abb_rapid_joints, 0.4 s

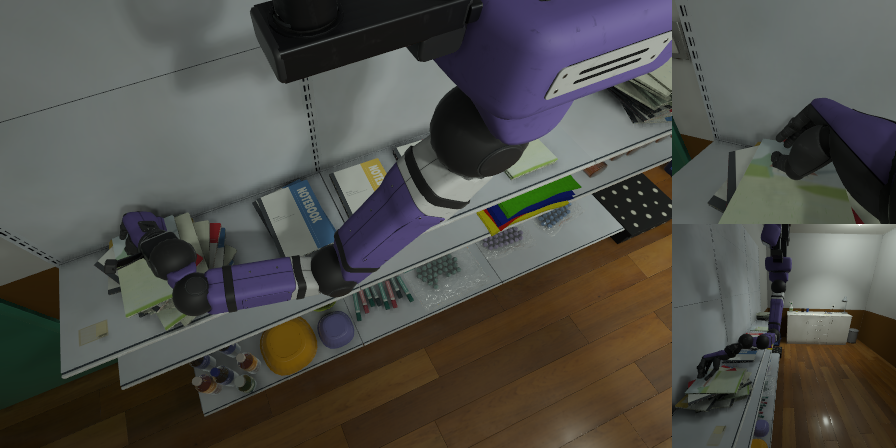R joints 8 26 86 65 -38 20, 587 -293 125, 61 -25 -76, -8 -96 26, 15, tips 15 33 122, 21 63 123, 4 63 123, -13 63 119, -27 64 108. Torso joints 406. Base. Camera 267 230 815, -15 -47 -87, -92 38 -5
MoveAbsJ [7.7,26.1,85.6,64.8,-38.0,20.4], vmax, fine, tool0;
g_MoveTo 14.7;
Set_thumb [14.9,32.8,122.0];
Set_index [21.0,62.5,122.7];
Set_middle [3.9,62.6,123.3];
Set_ring [-12.7,62.5,119.5];
Set_little [-27.3,64.3,107.7];
Set_torso [405.9];
Set_base [0.0,0.0,0.0];

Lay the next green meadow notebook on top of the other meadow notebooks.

Set_thumb [14.8,33.4,122.4];
Set_index [21.0,62.4,123.1];
Set_ring [-13.0,62.3,119.5];
Set_little [-27.3,65.0,107.8];
Set_base [5.3,0.0,0.0];
